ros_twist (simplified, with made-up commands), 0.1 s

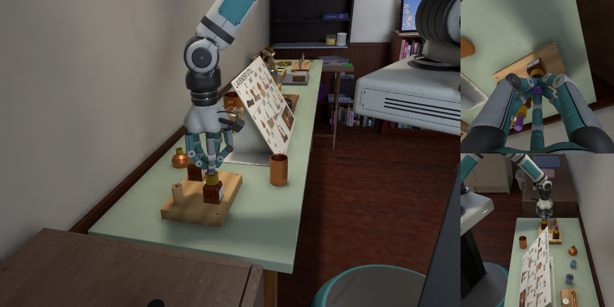R 400 427 894, 0 0 -100, 79 61 0, 12, tips 0 -15 146, 15 -5 146, 9 12 146, -7 10 145, -12 -4 146. Base. Camera -143 877 1258, 65 -62 -44, -71 -70 -5

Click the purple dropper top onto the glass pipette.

twist: {linear: {x: 0.004, y: 0.006, z: 0.057}, angular: {x: 0.00, y: 0.00, z: 0.00}}
gripper: {position: 0.000}
thumb: {thumb_x: 0.000, thumb_y: 0.000, thumb_z: 0.000}
index: {index_x: 0.000, index_y: 0.000, index_z: 0.000}
middle: {middle_x: 0.000, middle_y: 0.000, middle_z: 0.000}
ring: {ring_x: 0.000, ring_y: 0.000, ring_z: 0.000}
little: {little_x: 0.000, little_y: 0.000, little_z: 0.000}
cmd_vel: {linear: {x: 0.000, y: 0.000}, angular: {z: 0.00}}
